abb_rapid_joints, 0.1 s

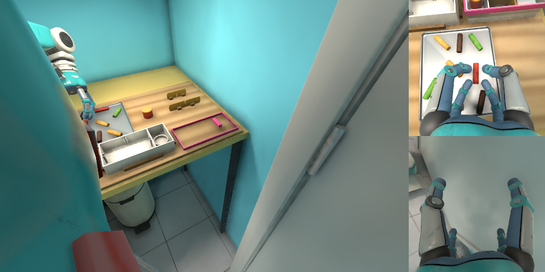R joints -28 7 8 64 110 -28 -46, 189 -364 689, 73 16 -66, 38 -91 20, 126, tips 0 -73 123, 72 0 123, 0 72 123, -72 0 123. L joints -13 61 5 47 92 -100 -20, 112 634 906, -16 -61 -78, -83 -35 44, 29, tips 0 22 124, 21 0 123, 0 -21 123, -21 0 123. Torso joints 637. Base. Head 52 43. Camera 127 65 1236, 45 57 -68, 78 -62 0
T_ROB_R: MoveAbsJ [-28.2,6.7,8.5,64.4,110.3,-28.2,-45.8], vmax, fine, tool0;
T_ROB_R: g_MoveTo 126.1;
T_ROB_R: Set_thumb [0.0,-72.6,123.2];
T_ROB_R: Set_index [72.4,0.0,123.3];
T_ROB_R: Set_middle [0.0,72.4,123.3];
T_ROB_R: Set_ring [-72.4,0.0,123.3];
T_ROB_L: MoveAbsJ [-13.2,60.6,4.6,47.3,91.7,-99.6,-20.3], vmax, fine, tool0;
T_ROB_L: g_MoveTo 29.4;
T_ROB_L: Set_thumb [0.0,21.6,123.5];
T_ROB_L: Set_index [21.2,0.0,123.2];
T_ROB_L: Set_middle [0.0,-21.2,123.2];
T_ROB_L: Set_ring [-21.2,0.0,123.2];
Set_torso [636.7];
Set_base [0.0,0.0,0.0];
Set_head [51.5,43.1];

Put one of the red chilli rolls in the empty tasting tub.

T_ROB_R: Set_middle [0.0,72.3,123.3];
T_ROB_L: MoveAbsJ [-11.9,59.9,3.8,45.3,91.0,-99.1,-21.4], vmax, fine, tool0;
T_ROB_L: Set_thumb [0.0,21.7,123.5];
T_ROB_L: Set_index [21.6,0.0,123.3];
T_ROB_L: Set_middle [0.0,-21.5,123.3];
T_ROB_L: Set_ring [-21.6,0.0,123.3];
Set_base [0.2,0.0,0.0];
Set_head [51.4,43.0];
